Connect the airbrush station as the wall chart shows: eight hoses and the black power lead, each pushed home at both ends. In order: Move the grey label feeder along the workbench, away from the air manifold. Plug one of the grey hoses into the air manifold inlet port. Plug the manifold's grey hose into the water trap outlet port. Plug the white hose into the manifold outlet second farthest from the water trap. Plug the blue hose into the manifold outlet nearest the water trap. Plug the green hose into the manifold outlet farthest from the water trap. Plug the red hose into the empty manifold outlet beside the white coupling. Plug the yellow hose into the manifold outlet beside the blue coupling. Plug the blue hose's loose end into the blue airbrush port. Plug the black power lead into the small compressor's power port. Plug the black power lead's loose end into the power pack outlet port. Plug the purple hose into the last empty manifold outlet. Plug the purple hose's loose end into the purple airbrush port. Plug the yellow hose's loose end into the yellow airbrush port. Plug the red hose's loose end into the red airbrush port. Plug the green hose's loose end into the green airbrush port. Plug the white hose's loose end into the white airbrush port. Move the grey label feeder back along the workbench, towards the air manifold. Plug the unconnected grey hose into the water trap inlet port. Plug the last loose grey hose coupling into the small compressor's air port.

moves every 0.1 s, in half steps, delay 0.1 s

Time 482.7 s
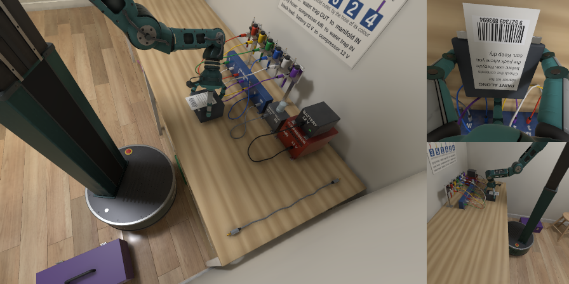C556 R511649407500600500500500600132t500420652i572541653m448530653e459569390

Rt500488495i512507490m481511495
Rt500495497i505503496
Rt500500499i499499501
Ri497498503
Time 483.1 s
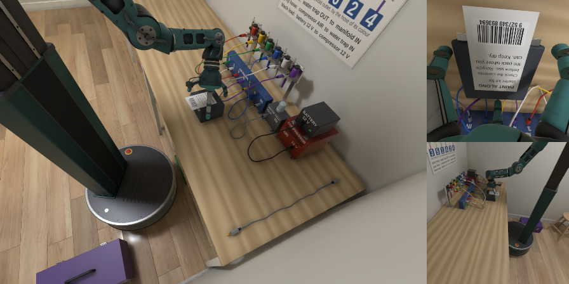C556 R510649407500600500500500600148t500407648i587550642m424544650e458569390

Ri496498503
Ri496498503
Ri496498503
R500498500i496498503
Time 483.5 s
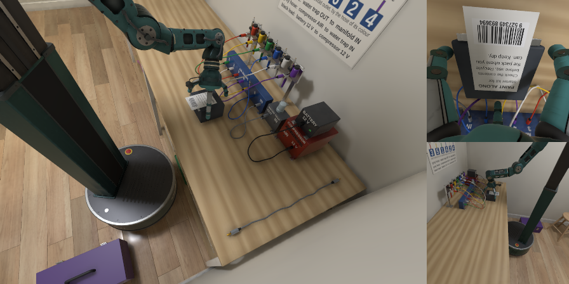C556 R510649406500600500500500600148t500409649i584548645m422545649e458569390

R500494500i496498503
R500488500
R500480500
R499472498
